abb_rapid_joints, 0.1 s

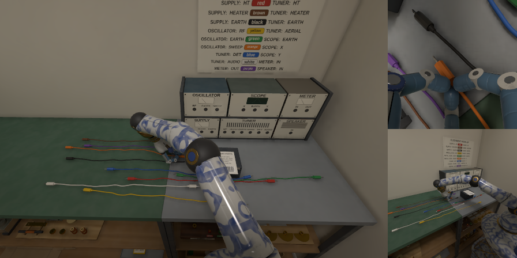R joints -21 63 39 50 121 -99 135, 580 234 8, 7 -54 -84, -10 83 -55, 5, tips 0 -12 130, 10 4 131, -8 3 131. Torso joints 384. Base. Head 1 39. Camera 26 153 620, 78 2 -63, 2 -100 0
MoveAbsJ [-21.4,63.5,38.5,49.9,121.2,-99.3,135.2], vmax, fine, tool0;
g_MoveTo 4.6;
Set_thumb [0.0,-11.7,130.3];
Set_index [9.8,4.4,131.0];
Set_middle [-7.8,3.3,131.4];
Set_torso [384.4];
Set_base [0.0,0.0,0.0];
Set_head [1.1,39.0];

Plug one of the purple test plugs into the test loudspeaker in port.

MoveAbsJ [-21.4,63.5,38.6,49.8,121.2,-99.3,135.1], vmax, fine, tool0;
g_MoveTo 19.0;
Set_thumb [0.0,-17.2,132.8];
Set_index [15.8,9.4,133.0];
Set_middle [-15.8,9.3,132.4];
Set_base [0.1,0.1,0.0];
Set_head [1.1,39.1];
